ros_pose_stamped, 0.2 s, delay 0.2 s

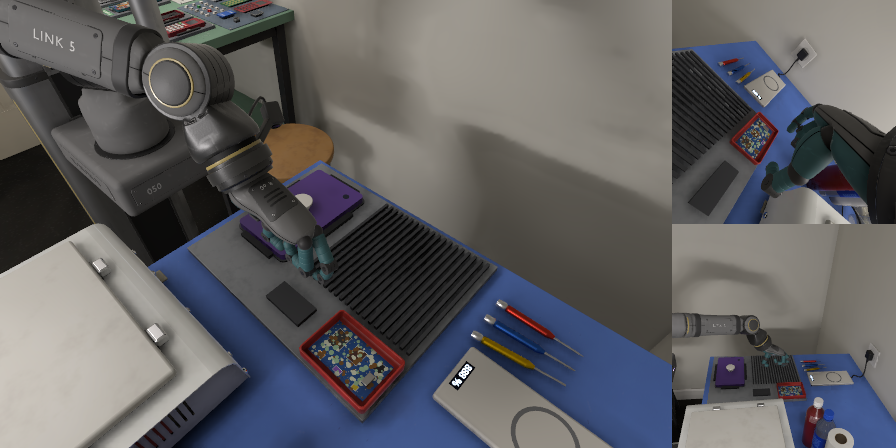R 578 -52 148, 0 0 -100, 100 -5 0, 33, tips 13 8 92, 13 71 92, 5 37 62. Base. Camera 807 -229 501, -48 51 -71, 75 67 -3
pose: {position: {x: 0.5779, y: -0.0518, z: 0.1483}, orientation: {x: -0.724, y: -0.690, z: -0.001, w: 0.002}}
gripper: {position: 0.0330}
thumb: {thumb_x: 0.0131, thumb_y: 0.0081, thumb_z: 0.0919}
index: {index_x: 0.0127, index_y: 0.0707, index_z: 0.0922}
middle: {middle_x: 0.0053, middle_y: 0.0368, middle_z: 0.0623}
base: {forward: 0.0000, left: 0.0000, turn_left: 0.000}

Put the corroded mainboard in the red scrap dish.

finished: true
